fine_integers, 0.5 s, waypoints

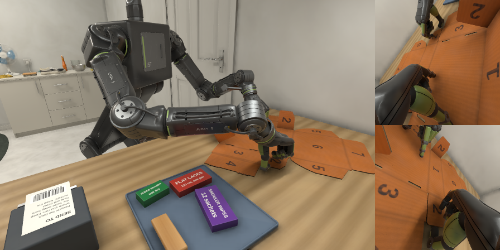R 604 -161 3, 18 6 -98, 38 92 13, 26, tips 16 19 106, 16 75 108, 6 44 74, -10 40 66, -21 39 60. L 507 81 11, 8 3 -100, -64 77 -3, 75, tips 15 16 120, 15 -105 124, 6 -44 74, -10 -40 66, -22 -39 60. Base. Camera 610 -737 349, -42 83 -38, 90 44 -3
60371,-16137,285,5873,29104,1433,2584,1619,1858,10643,1620,7521,10775,619,4364,7431,-955,4037,6629,-2112,3874,5983,50736,8079,1089,-10427,28706,56,7507,1463,1556,12009,1545,-10510,12394,598,-4392,7449,-1010,-4030,6604,-2164,-3923,5973,0,0,0

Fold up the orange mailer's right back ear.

60408,-16067,-288,5878,29126,1424,2576,1631,1863,10641,1643,7503,10709,619,4371,7475,-974,4025,6663,-2059,3873,5935,50361,8329,-1008,-10467,28939,525,7524,1667,1585,12056,1843,-10766,12337,597,-4389,7453,-1012,-4031,6609,-2111,-3875,5901,7,-4,-1
